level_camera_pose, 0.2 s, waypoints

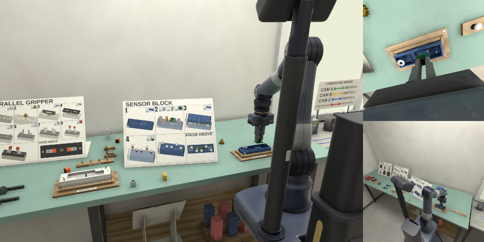R 368 502 1123, 0 100 -1, 96 0 29, 13. Base. Camera 586, 0 35 94, 100 1 0
R592626531500600499596500529013 B500500500

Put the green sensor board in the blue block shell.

R593628531501600499596500529000
